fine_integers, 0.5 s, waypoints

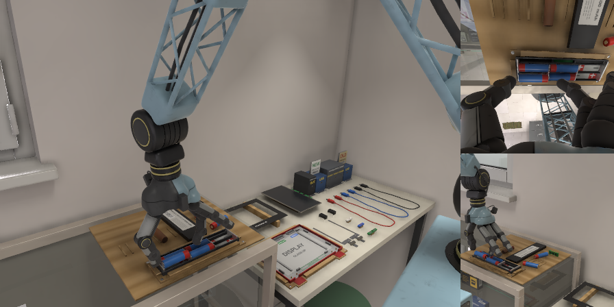R 591 198 56, -1 -9 -100, -14 -99 9, 81, tips 0 -55 176, 30 126 156, 0 50 178, -30 126 156. Camera 106 544 465, 65 -69 -31, -73 -69 1
59080,19827,5629,30453,-2097,-132,8146,0,-5465,17552,3034,12580,15585,0,5011,17792,-3034,12579,15586

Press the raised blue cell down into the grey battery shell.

58153,13686,6988,30482,-2164,-208,7794,0,-5161,17552,3034,12480,15685,0,4911,17793,-3034,12479,15686
